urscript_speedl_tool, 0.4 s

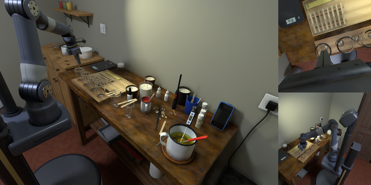R -417 447 1074, 14 98 14, 70 0 -71, 0. Base. Camera 618, 2 54 84, 100 -4 0

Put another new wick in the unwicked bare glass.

speedl(in_tool([-0.010, -0.001, 0.045, 0.00, 0.00, 0.00]), a=5)
rq_move(254)
set_base([0.000, 0.000, 0.000])
